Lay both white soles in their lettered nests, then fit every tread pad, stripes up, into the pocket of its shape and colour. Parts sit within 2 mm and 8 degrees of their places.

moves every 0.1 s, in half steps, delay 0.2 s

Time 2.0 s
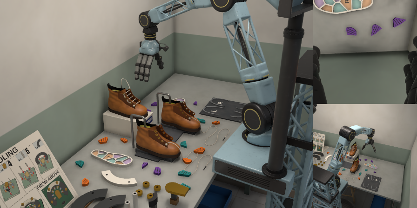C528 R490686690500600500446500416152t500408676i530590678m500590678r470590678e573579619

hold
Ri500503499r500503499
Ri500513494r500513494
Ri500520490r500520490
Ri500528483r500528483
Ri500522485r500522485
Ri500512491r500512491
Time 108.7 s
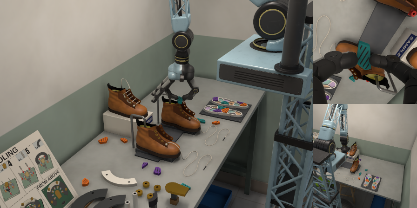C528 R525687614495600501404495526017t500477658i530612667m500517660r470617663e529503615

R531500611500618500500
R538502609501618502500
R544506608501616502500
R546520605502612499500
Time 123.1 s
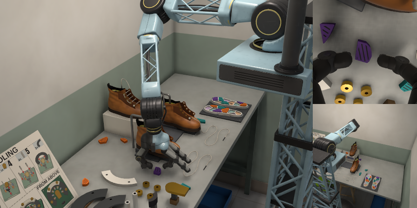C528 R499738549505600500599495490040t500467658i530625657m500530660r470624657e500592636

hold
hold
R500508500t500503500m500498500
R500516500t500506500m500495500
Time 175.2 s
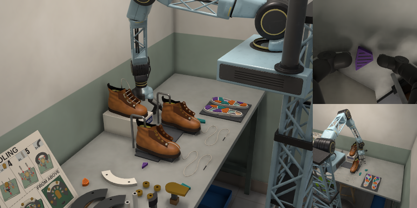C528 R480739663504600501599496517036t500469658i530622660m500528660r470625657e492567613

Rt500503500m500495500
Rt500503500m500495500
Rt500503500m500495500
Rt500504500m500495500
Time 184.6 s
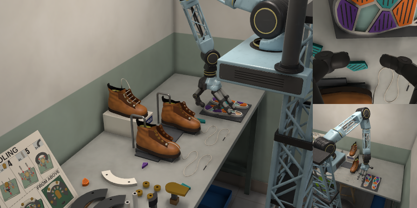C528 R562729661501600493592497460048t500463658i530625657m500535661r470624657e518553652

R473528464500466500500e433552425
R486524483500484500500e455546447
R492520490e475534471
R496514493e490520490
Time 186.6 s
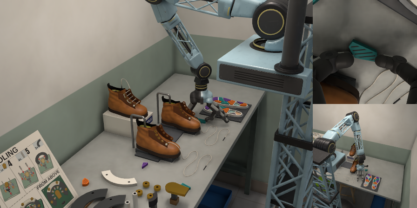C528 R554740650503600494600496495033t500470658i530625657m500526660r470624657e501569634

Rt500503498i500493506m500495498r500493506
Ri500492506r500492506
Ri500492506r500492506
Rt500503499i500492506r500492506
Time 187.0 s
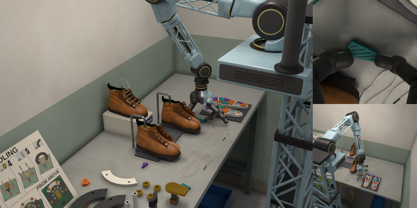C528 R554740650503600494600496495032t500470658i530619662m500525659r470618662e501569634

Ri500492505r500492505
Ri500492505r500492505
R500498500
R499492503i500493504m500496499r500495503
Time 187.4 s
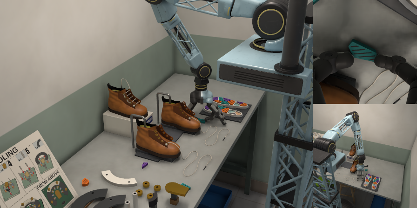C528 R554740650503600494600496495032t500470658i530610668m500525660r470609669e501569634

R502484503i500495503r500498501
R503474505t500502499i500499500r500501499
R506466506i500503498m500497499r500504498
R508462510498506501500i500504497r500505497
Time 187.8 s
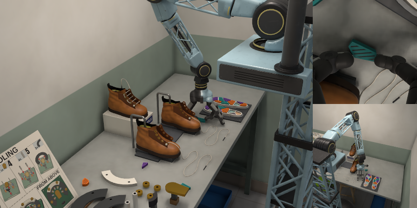C528 R554738651503600494600496495032t500470658i530604672m500525660r470603672e502566634

R509462513498516501500i500505497r500504497
R514462522500538500500r500503498
R518460529500562500500i500503498r500503498
R522462536501582502500i500502499r500503498
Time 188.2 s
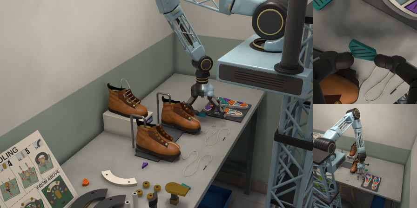C528 R555730653502600493599497487032t500470658i530609669m500525660r470608669e508556639

R524468539501594502500i500502499e603438587
R524482539499600503500i500502499e606454588
R524492539499600503500r500501499e601470579
R524504539500600500500e592486570
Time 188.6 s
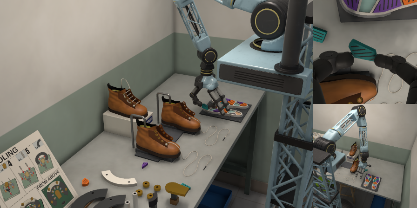C528 R560723660498600494573498432032t500470658i530612667m500525660r470611667e528544656

R524510539500600500500e585494563
R523520538500600500500e575508557
R522528536500598500500e565518551
R521530534500588500500e553524542
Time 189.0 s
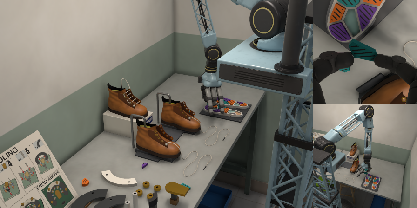C528 R565724669494600498508498400032t500470658i530612667m500525660r470612666e545542669

R518530529503574501500e542526534
R512526518502548499500e524524523
R506518510500526500500e509518511
Re499510503
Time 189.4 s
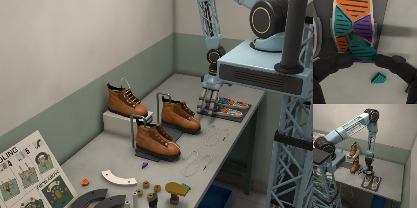C528 R569731675495600502449499414032t500470658i530612667m500525660r470612666e555548677

hold
hold
R500500500
hold
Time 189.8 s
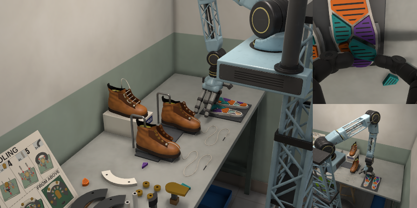C528 R569732676495600502444499417032t500470658i530612667m500525660r470612666e555549677

R500504500
R502506499501498502500
R500506500
R500504500
hold
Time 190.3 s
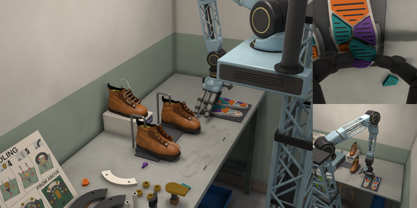C528 R569733676494600502444498417032t500470658i530612667m500525660r470612666e554550678

hold
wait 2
R500502500498502501500
R500504500
R501506502
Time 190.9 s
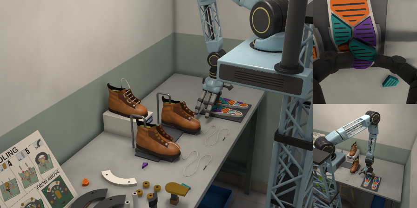C528 R569734676494600502444498417032t500470658i530612667m500525660r470612666e555550678

R500508500
R499508498
hold
R500502500
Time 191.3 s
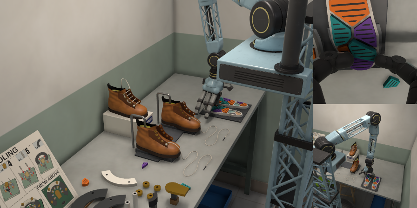C528 R569735676493600502444498417032t500470658i530612667m500525660r470612666e555552679

hold
hold
hold
hold
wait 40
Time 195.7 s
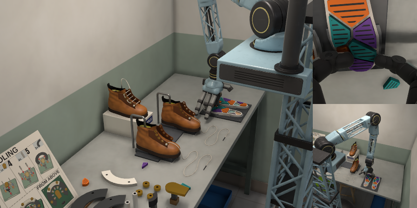C528 R569735676493600502444498417032t500470658i530612667m500525660r470612666e555552679

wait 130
Rt500501500m500498499
R500502500t500501500m500499500
Rt500499500m500501500
hold
Rt500498500m500502500
R500498500t500498500
R500492500t500494501m500504500
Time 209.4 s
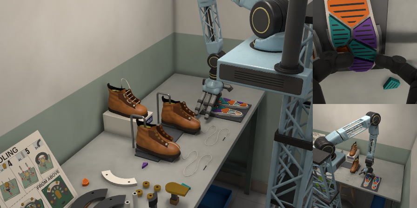C528 R569736676494600502444498417033t500470657i530612667m500526660r470612666e555552679

R500486500500498500500i500505496m500505500r500505497
R497480499500494500500t500497500i500509494r500509494
R491476500500488500500i500510493r500509493
R477480499499468498500i500507494r500506495
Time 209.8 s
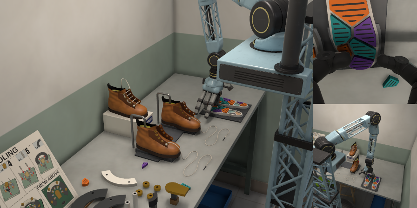C528 R569733676493600502445498416043t500465658i530616664m500531660r470617663e555550678

R461488496499448498500i500504497r500504496
R446494498498430497500i500503497e481488486
R439498497498420497500i500503497r500502498e488492491
R440500499498416497500i500505496e485496490
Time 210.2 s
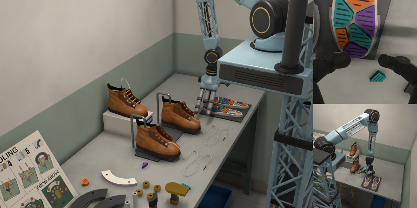C528 R561730676495600499477497403044t500465657i530621660m500532660r470623658e552546675

R439506497498416497500e487504493
R435514495500416496500e491512500
R438522495500418496500i500503497e499522510
R441528496500422496500e504530516
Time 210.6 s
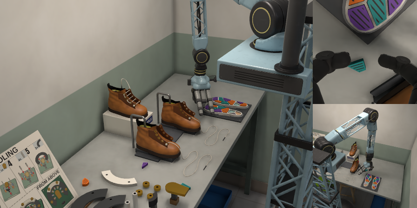C528 R549731675499600496536496407044t500465657i530623658m500532660r470624657e550546674

R446528498501432497500e507534517
R468522500502458499500i500503497e500526509
R484516500500478500500e492520502
R495508498500492500500e493508499
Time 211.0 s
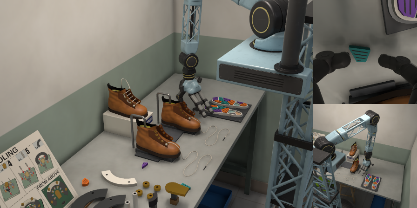C528 R539737674504600496575495434044t500465657i530622659m500532660r470624657e551553677

Re491502496
hold
hold
R501508502t500503501i500502498m500498500
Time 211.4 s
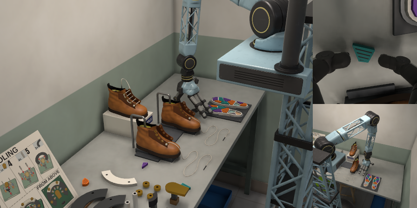C528 R538738674504600496577495437044t500465657i530622659m500532660r470624657e550554677

R501514502t500507501m500495500
R501514502t500506500m500495500
R500508500t500505500i500503497m500495500
Rt500504500m500495500
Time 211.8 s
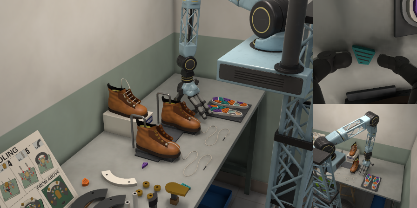C528 R538740675504600496577495437035t500470658i530621660m500528660r470624657e549556677

Rm500495500
Rt500503500m500495500
Rt500498499m500499499
Rt500500498i500503498m500497498r500498502
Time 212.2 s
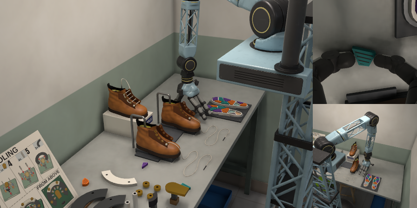C528 R538740674504600496577495437028t500472659i530621660m500524661r470624657e548556676

Rt500501498i500499501m500496497r500495505
Rt500503499i500495504m500495499r500493506
R500500500i500493506m500496499r500492506
Ri500493505r500492506
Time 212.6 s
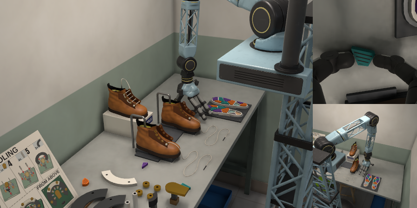C528 R538740674504600496577495437028t500471658i530620661m500523660r470621661e548556677

Rt500504499i500495504m500495498r500492506
R500498500i500496503r500492505
R503490501500506500500t500503499i500496503r500493505
R509480504500514500500i500499500m500496499
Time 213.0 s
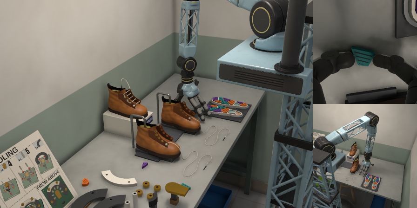C528 R538740675504600496577495437028t500472658i530613666m500523660r470611668e548556677

R519470510500536500500i500502499r500498501
R530462518500562500500t500502499i500502499r500501499
R540460519500582500500i500499500
R547466520500592500500i500501499m500497498r500503498
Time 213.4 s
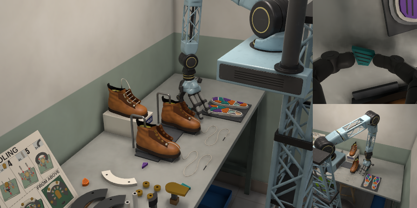C528 R542734677503600496558495419028t500472658i530614666m500523661r470606671e554550678

R549478519498596501500i500504497r500503498
R550490516498598501500r500503498
R549498514500598500500r500503498
R546500509500596500500i500504497
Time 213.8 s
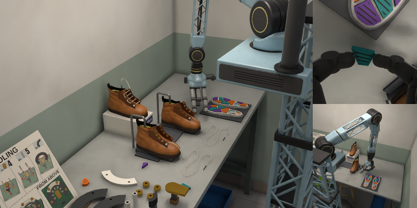C528 R552729680499600495492494400028t500472658i530614666m500523660r470610668e563545680

R547500506500596500500
R549500505500596500500r500501499
R548500503500596500500
R546500497500596500500
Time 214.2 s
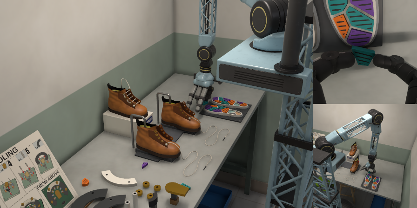C528 R561729682496600497428495430028t500472658i530617663m500523660r470612667e567545681

R547500494500596500500
R546500493500596500500
R545500491500596500500
R543500487500596500500
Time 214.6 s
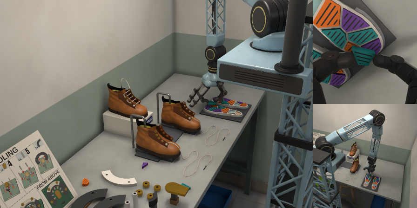C528 R571729681495600500400495495028t500472658i530618663m500523660r470612666e574544684

R544500485500598500500
R545500482500598500500
R546500479500596500500e563504515
R545500478500596500500e572506515
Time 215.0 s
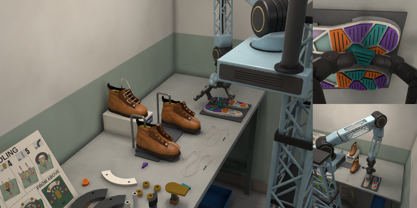C528 R581729679497600503422495562028t500472658i530618663m500523660r470612666e583545686

R543502474498596501500e574510514
R542506472498596501500e576514513
R537508472500586500500e573518512
R533510477500572500500e568518511
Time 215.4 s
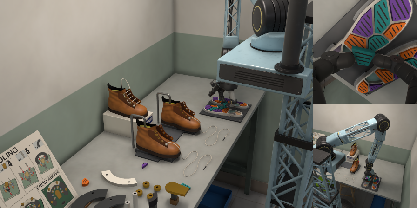C528 R590730673499600504482496598028t500472658i530618663m500523660r470612666e598547689

R521508484500548500500e550518507
R510508490500524500500e528514505
R504504495500508500500e508504502
Re503502501
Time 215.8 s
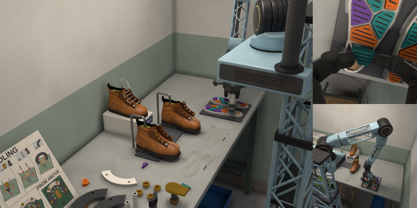C528 R595732670501600504520496598028t500472658i530618663m500523660r470612666e609550691

R500500500500500500500
hold
hold
R500502500499500498500
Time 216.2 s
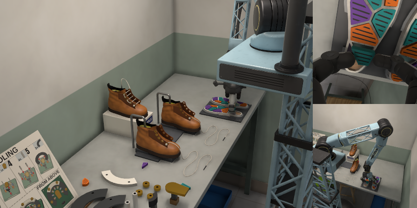C528 R595732670501600504521496598028t500472658i530618663m500523660r470612666e609551691

R500506500500500496500
R498506501500500496500
R498504501
hold
